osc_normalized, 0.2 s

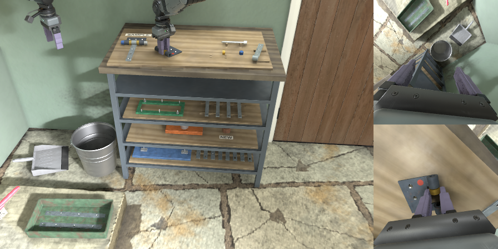R 235 -130 872, 1 0 -100, -85 53 0, 23. L 54 328 938, 0 0 -100, 57 82 0, 94. Base. Camera -1191 -626 1590, 76 20 -61, 26 -97 0

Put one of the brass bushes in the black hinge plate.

[-0.007, -0.006, -0.009, 0.000, 0.000, 0.000, 0.19, 0.000, 0.000, 0.000, 0.000, 0.000, 0.000, -1.00, 0.000, 0.000, 0.000]
